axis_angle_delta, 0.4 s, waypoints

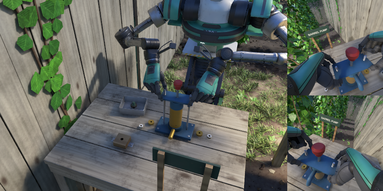R 499 -118 196, -1 40 -92, 100 2 0, 35, tips 15 11 124, 15 78 125, 6 45 62, -10 43 56, -22 42 51. L 496 4 196, 1 -40 -91, -100 -2 0, 34, tips 16 -13 124, 16 -80 125, 6 -45 63, -11 -43 56, -22 -42 51. Base. Camera 1278 115 833, -72 -30 -62, -36 93 -3

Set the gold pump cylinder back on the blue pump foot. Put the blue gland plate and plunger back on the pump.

right position: 0.0 -0.1 -0.1; rotation: -0.72 0.66 0.22 0.1; gripper: 3.7; thumb: 0.0 -0.2 0.0; index: 0.0 0.1 0.0; middle: 0.0 0.0 0.0; ring: 0.0 0.0 -0.1; little: 0.0 0.0 0.0
left position: 0.0 0.0 -0.2; rotation: 0.16 0.64 0.75 0.2; gripper: 3.7; thumb: 0.0 0.1 0.0; index: 0.0 -0.2 0.0; middle: 0.0 0.0 0.0; ring: 0.0 0.0 0.0; little: 0.1 0.1 0.1
base: 0.0 0.0 0.0
